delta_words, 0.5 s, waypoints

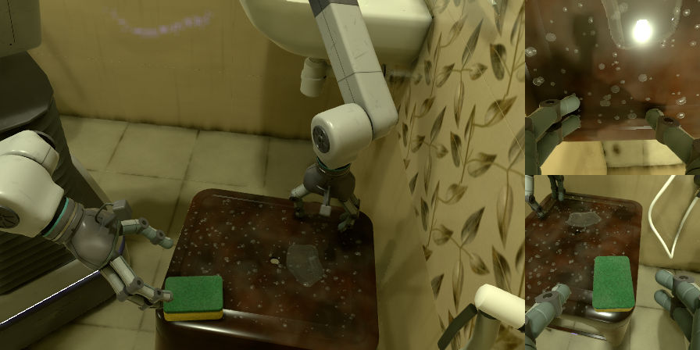R -116 586 397, 75 66 1, 8 -7 -99, 90, tips 0 -54 146, 12 53 147, -12 53 147. L 164 666 590, 5 99 12, -97 2 25, 70, tips 0 44 145, 12 -42 146, -12 -43 147. Camera 1182, 5 69 72, 100 -7 0

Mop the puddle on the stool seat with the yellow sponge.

R down 1 tipaway 0 open 1t500500500i500500500m500500500 L left 1 down 5 away 1 tipaway 0 open 1t500500500i500499500m500499500
